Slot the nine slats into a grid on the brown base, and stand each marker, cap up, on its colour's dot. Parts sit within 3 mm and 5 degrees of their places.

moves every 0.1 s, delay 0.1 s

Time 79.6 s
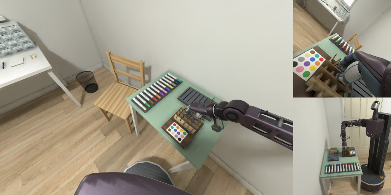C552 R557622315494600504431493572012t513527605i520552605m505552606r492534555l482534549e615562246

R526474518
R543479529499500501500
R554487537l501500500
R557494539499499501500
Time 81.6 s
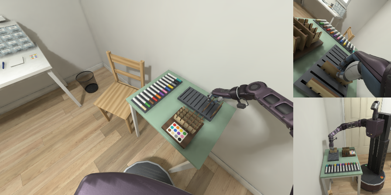C552 R594626340493600503431493572001t513531605i520545606m505545607r492534556l482533550e608568260

Rt501512495i499497497m500496496r500500498l500500498
Rt502515494i498495497m499494496r500500497
Rl501500498
Ri498493497m499492496r500500498l501500498
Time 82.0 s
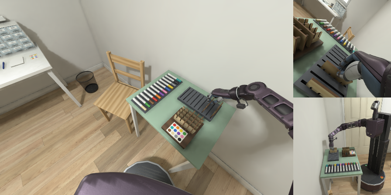C552 R594626340493600503431493572000t513533604i520546605m505545605r492534554l482533549e608568260

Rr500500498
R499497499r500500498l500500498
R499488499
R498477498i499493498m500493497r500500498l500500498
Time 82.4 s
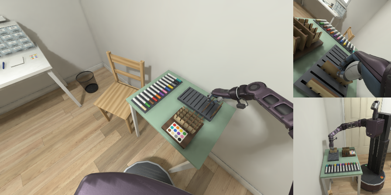C552 R594625340493600503431493572000t513533604i519545605m505545605r492533551l483533546e608568260

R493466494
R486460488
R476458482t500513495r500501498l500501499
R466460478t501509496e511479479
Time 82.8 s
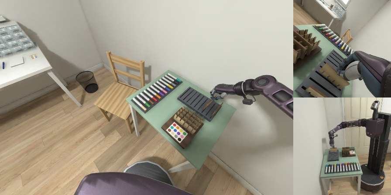C552 R591613338493600503431493572000t513537603i519544605m505542604r492533549l482533545e610563257

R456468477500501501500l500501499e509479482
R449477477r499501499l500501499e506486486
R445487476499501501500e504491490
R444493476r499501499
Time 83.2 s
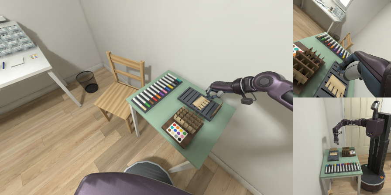C552 R573602328493600503432493573000t513538603i519544605m505542604r492535547l482535543e614556249

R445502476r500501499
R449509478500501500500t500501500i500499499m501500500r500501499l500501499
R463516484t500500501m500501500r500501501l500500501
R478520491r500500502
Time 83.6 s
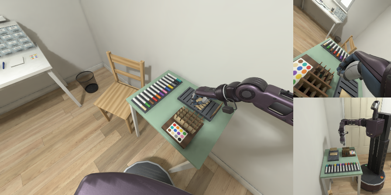C552 R555604320494600503432493573000t513536604i520544605m506543604r491536547l482535543e614556250

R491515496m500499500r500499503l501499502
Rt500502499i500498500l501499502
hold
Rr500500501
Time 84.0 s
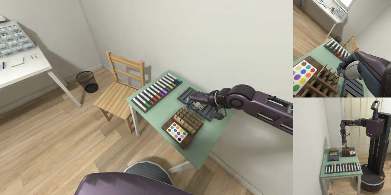C552 R553608319493600503432493573000t513536604i520545605m506543605r492535550l482534545e614557251

hold
R505501501t500501499r500500501l500500501
R516502504t499497500i500502500m500503500r500500502
R530505507500499500500t499493501i500506500m500507500l500500501
R543506510t499492501i500507500m500509500r500500502l500500501
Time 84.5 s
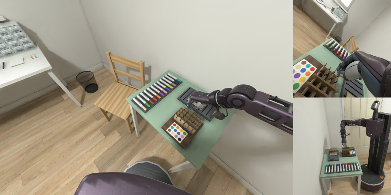C552 R556609320493600503432493573000t513535604i520545605m506544605r492535552l482534546e614558249

R551508512l500500501
R556508513r500500502l500500501
R557509513500499500500l500500501
R557508513l500500501e499504503
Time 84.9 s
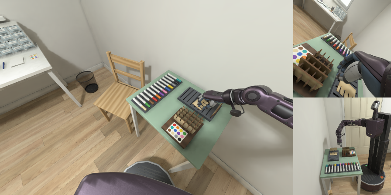C552 R573611324493600503432493573011t512528605i520551605m506552605r492535553l482534547e615559246

R556509513r500500501l500500501
R555510513l500500501
R545513511r500499501
R531518507
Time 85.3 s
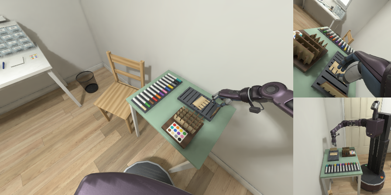C552 R595615329492600502431493572012t512528605i520551605m506552605r492535555l482534549e614561248

R515518503l501499501
R505511501
hold
hold
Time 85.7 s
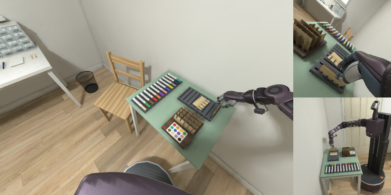C552 R603621331492600502431493572012t512527605i520551605m506552605r492534555l482533550e612565252

hold
hold
R499509499500499500500
R499516499t500505500i500495500m500496500
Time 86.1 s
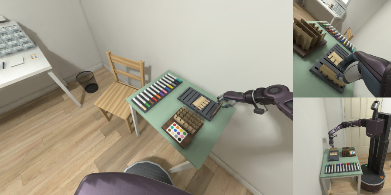C552 R603621331493600502431493572012t512527605i520551605m506552605r492534555l482533550e612565252

R499515499
R499507500t500505500i500495500m500496500
Rt500505500i500495500m500496500
Rt500502500i500497500m500496500
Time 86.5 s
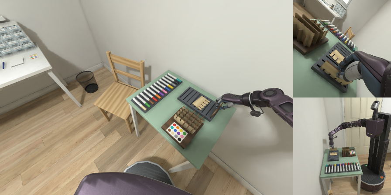C552 R603626331492600502430493572003t513532605i520547606m506548605r492534555l482533550e611567253

Rt500500499i499500499m500495500
Rt501505499i499496499m500499500
Rt501512496i499494498m499498498r500500499l500500499
Rt502517494i498492497m499496497r500500497l500500498
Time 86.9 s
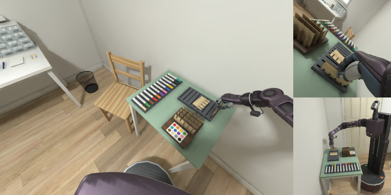C552 R603626331492600502430493572001t513532605i520545606m506546606r492534555l482533550e611567253

Rm499495497
Rl501500498
Ri498492497m500494497r500500498l501500498
Rr500500498
hold
Rt501514495r500500498l500500498
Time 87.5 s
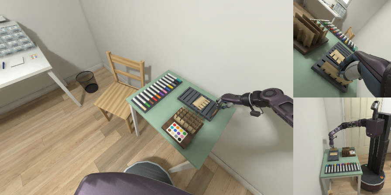C552 R603626331492600502430493572000t512534605i520545606m506546605r492534551l483533546e611567253

R499499499
hold
Rr500501498l500501499
R499499499
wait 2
R499487499r499501499l500501499
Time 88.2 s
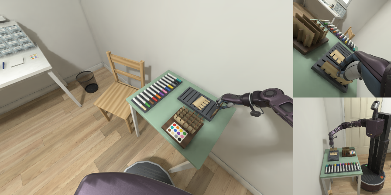C552 R603626331492600502431493572000t512534605i520545606m506546605r492534548l482534544e612567252

R497475497
R491461492e508480485
R483456486e510476479
R470456483
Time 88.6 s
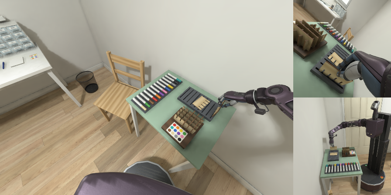C552 R602616329493600502431493572000t512534605i520545606m506546605r491535547l482535543e614561248

R457463484
R446471487
R439480490500501501500
R435489491
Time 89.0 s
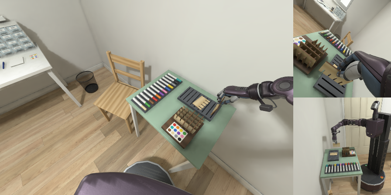C552 R586603324493600503431493572000t512534605i520545606m506546605r491535547l482535543e616556243

R435496491
R435502491500501500500e496496516
R440507491e494498520
R455515493e494502518
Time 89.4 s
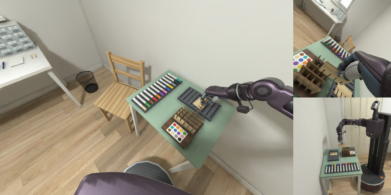C552 R565601321493600503432493573000t512534605i520545606m506546605r491535547l482535543e615555245

R473520496
R489516498
R495507499
R498501499
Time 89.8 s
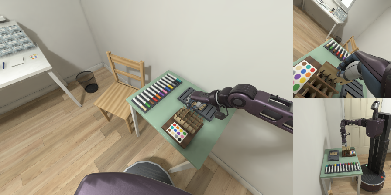C552 R553608319493600503432493573000t512534605i520545606m506546605r491535547l482535543e614557251

hold
hold
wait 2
R500500501
hold
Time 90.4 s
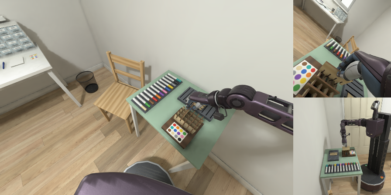C552 R553608319493600503432493573000t512534605i520545606m506546605r491535547l482535543e614557251

hold
Rt502514495i499493498r500501499
hold
Rm499493496
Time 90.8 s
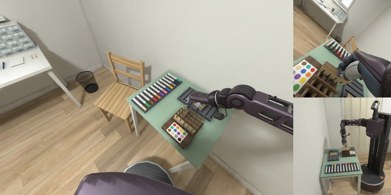C552 R553608319493600503432493573000t512534605i521545606m506546605r491536547l482535543e614557251

R498501500499501500500
R498503501498504501500
R498505501497505501500
R499506500
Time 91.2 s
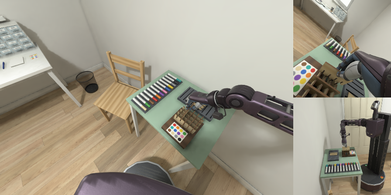C552 R553609320492600501435494576000t512533605i521545606m506546605r491536547l482535543e614557251

R499507500
R499507499
R498506500
R499506500
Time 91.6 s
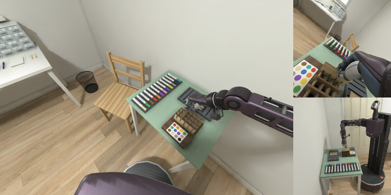C552 R553612320492600500436494576000t512533605i521545606m506546605r491536547l482535543e613558252

R499506500
R499507499
R499506499
R499506500
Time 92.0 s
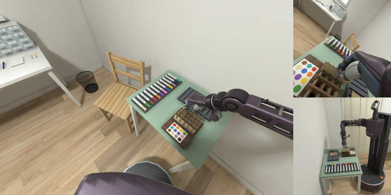C552 R553614319492600500436494576000t512533605i521545606m506546605r491536547l482535543e613560252

R499506500
R499507500
R499506499
R499506499
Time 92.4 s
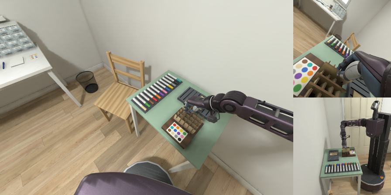C552 R553617320492600500436494576000t512533605i521545606m506546605r491536547l482535543e613561252

R499506499
R499507500
R499506500
R499506500
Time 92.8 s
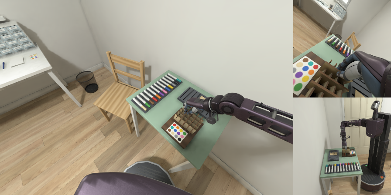C552 R553619319492600500436494576000t512533605i521545606m506546605r491536547l482535543e613562252

R499506500
R499506500
R499506500
hold
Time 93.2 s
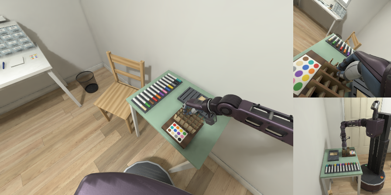C552 R553622320492600500436494576000t512533605i521545606m506546605r491536547l482535543e613563252

R498502499t503515494
hold
hold
R499500500
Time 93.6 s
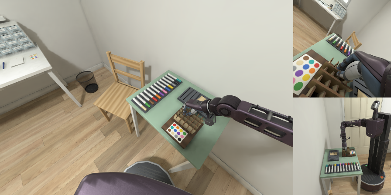C552 R553622320492600500436494576000t513534605i521545606m506546605r491536547l482535543e612563252

Rt502512496i498495498m499495498
Rt501504499i499498499m500498499
Rt500499500i500501500m500501500
Rt500497500i500503500m500503500
Rt500495500i500505500m500505500
Rt500494499i500507499m500506500r500500501l500500502
Rt500496499i500505499m500502500r500498505l500499503
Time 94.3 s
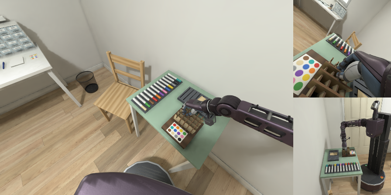C552 R553622320492600500436494576006t512530605i521548606m506549605r491536547l482535543e612563252

Rt500499500i499502500r500499504l501498505
Rr500498504l500499503
Rr500498503l500500502
Rr500499503l500500501
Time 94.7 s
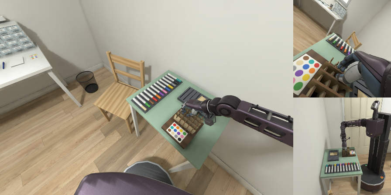C552 R553623320492600500436494576012t512527605i520552606m506551605r491534551l482533547e612563252

Rl500500501
Rl500500501
Rr500501501
R499494500l501500501
R499484500
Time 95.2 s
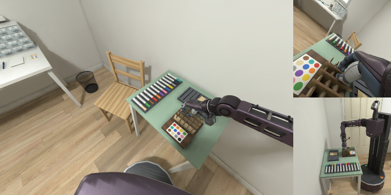C552 R553622320492600500436494576012t512527605i520552606m506551605r492534555l481534549e612563252

R506477505500501499500r500500501
R520479515500502498500l500499501
R535487526500502496500t500490500i500510500m500511501
R544496532500502496500t500478500i500522500m500522501e498492508
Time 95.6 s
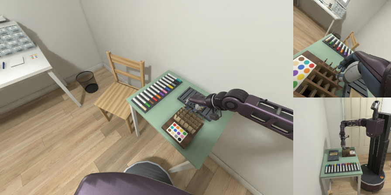C552 R557615323493600501437495577013t512527605i520552606m506552605r492534556l482533550e613561252

R546504535499502496500t500472500i500527500m499525501e495499513
R547511536500502496500i500519499m499519499e493504516
R543520534500502496500
R538529531
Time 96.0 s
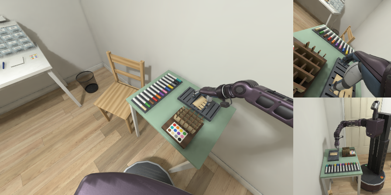C552 R575617336498600500438499579067t512499605i520580606m505579606r492534556l482533550e611560256

R530533526
R522531520
R513523513
R506513506
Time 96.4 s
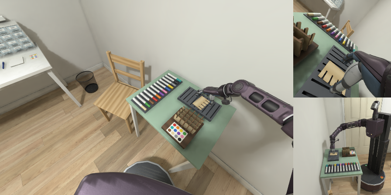C552 R586628345499600500439500579071t512497605i520581605m505581605r492534556l482533550e606566264

hold
hold
hold
hold
R498502500
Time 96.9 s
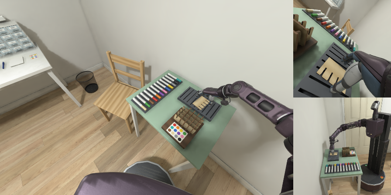C552 R587631346500600500439500579071t512497605i520581605m505581605r492534556l482533550e605569266

R498504500
R498507500500499499500
R498507500
R498507500
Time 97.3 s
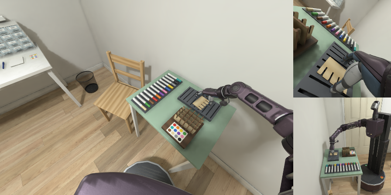C552 R587633347501600500438500579071t512497605i520581605m505581605r492534556l482533550e604570266

R498506500
hold
hold
hold
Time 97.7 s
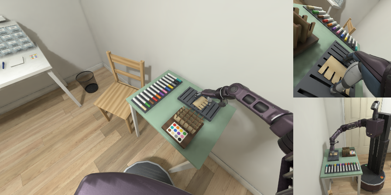C552 R587635347501600500438500579071t512497605i520581605m505581605r492534556l482533550e603571267

Rt500504500i500494500m500495500
hold
Ri500494500m500495500
Rt500503500i500494500m500495500
Rt500503500i500494500m500495500
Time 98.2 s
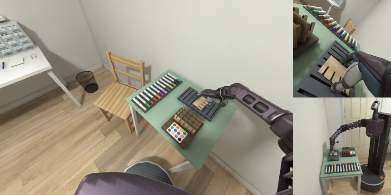C552 R587635347501600500438500579060t512502605i520573605m505575605r492534556l482533550e603571267

Rt500503500i500494500m500495500
Rt500503500i500499500m500495500
Rt500498500i500501500m500495500
Rt501500500i500499500m501500500
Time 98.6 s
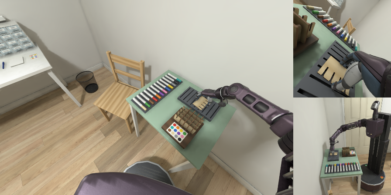C552 R587634347501600500438500579054t512503605i520570605m505569605r492534556l482533550e603571267

Rt500504500i500496500m500499500r500500498l500500499
Rl501500498
Rr500500497
Rt500504500i500497500m500497500l501500498
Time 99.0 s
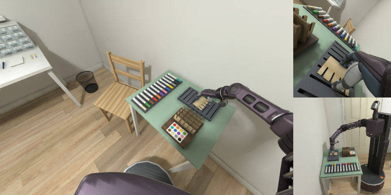C552 R587634347501600500438500579051t512505605i520568605m505569605r492534554l482533549e603571267

Rt500504500r500500498
Ri500497500m500497500r500501498
R499501500t500504500i500497500m500497500l500501499
R495501504
R491501508500499500500l500501499
R487501512500498500500
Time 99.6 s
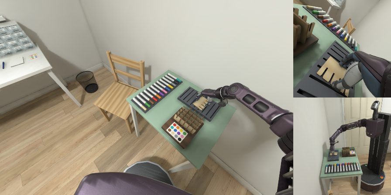C552 R586634348501600500438500579047t512506605i520565605m505567605r492534551l482534547e602571268

R486501513
R486501514500498500500
R486501514
R486501513500498500500
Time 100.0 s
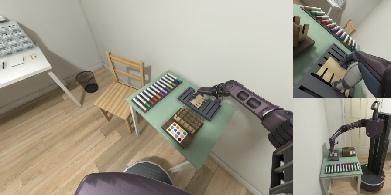C552 R582634352500600500437500577047t512506605i520564605m505567605r492534551l482534546e599572272

R486501513
R486501513500498500500
R486501513
R486501513500498500500
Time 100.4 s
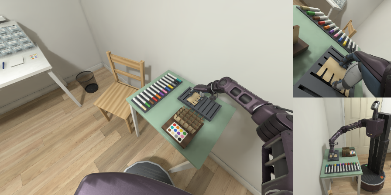C552 R578634357500600500435500576047t512506605i520564605m505566605r492534551l482534546e595573277

R486501513
R486501513500498499500
R486501513
R486501513500498500500
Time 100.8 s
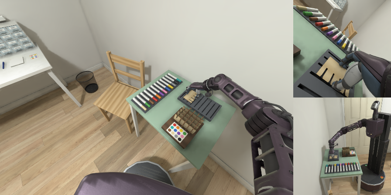C552 R573634362500600500434500575047t512506605i520564605m505566605r492534551l482534546e589573282

R486501513
R487501512500498500500
R488501511
R492501507
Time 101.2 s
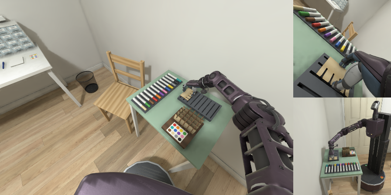C552 R569634366500600500432500573047t512506605i520564605m505566605r492534551l482534546e582574287

R495501503
hold
hold
R497501501
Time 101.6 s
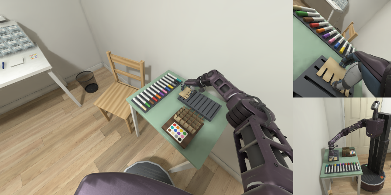C552 R567634368500600500431500573047t512506605i520564605m505566605r492534551l482534546e579574289

R496501502
R496500502i500501500m500499500r500500501l500500501
R498497501t501504500i500503500m500502500r500500502
R498493500t501503500i500505500m500503500l500500501
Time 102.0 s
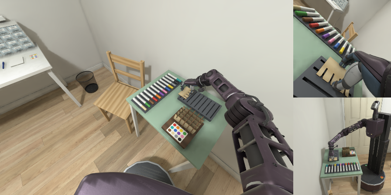C552 R567634369500600500431500573047t512506605i520564605m505567605r492534551l482534546e578574290

R498488499t500499500i500495500m500499500r500499504l500499503
R496483502t500498500i500495500m500499500e504488501
R494480505i500495500m500499500r500500502
R491482507t500501500i500499500m500499500
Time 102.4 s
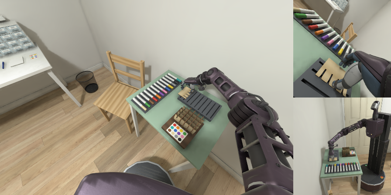C552 R566631369500600500431500573045t512507605i520563605m505567605r492533555l482533549e579572289

R492488506t500506500i500499500m500497500r500500499l500500499
R495494503t500505500i500497500m500495500r499500500l501500500
Rt500511500m500495500r499500500
Rt500505500m500495500r500500501l500500501
